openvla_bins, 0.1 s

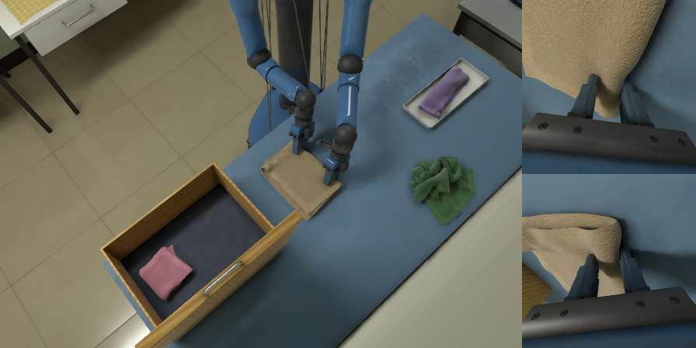R 156 -100 1791, -5 79 61, 73 -38 57, 34. L 271 22 1726, -14 72 68, 73 -39 56, 34. Base. Camera 2425, -7 -43 -90

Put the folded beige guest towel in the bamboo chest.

127 129 128 126 126 129 84 127 128 128 125 125 129 88 128 128 128
